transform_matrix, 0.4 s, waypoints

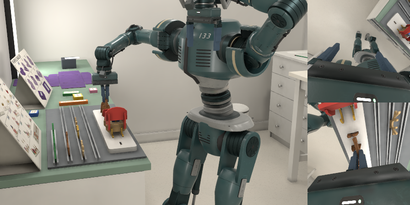R 269 -408 131, 0 0 -100, 91 -40 0, 5. L 237 166 431, 0 0 -100, 0 -100 0, 110. Base. Camera 1205 1122 620, -60 -75 -27, -78 62 -1
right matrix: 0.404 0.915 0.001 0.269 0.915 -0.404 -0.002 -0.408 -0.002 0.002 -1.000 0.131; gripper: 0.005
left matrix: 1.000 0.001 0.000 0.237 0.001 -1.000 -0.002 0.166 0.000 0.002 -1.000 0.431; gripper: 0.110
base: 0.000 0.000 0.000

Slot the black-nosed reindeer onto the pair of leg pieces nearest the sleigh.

right matrix: 0.405 0.914 -0.005 0.263 0.914 -0.405 0.007 -0.388 0.004 -0.007 -1.000 0.120; gripper: 0.000
left matrix: 1.000 0.001 0.000 0.237 0.001 -1.000 -0.003 0.166 0.000 0.003 -1.000 0.431
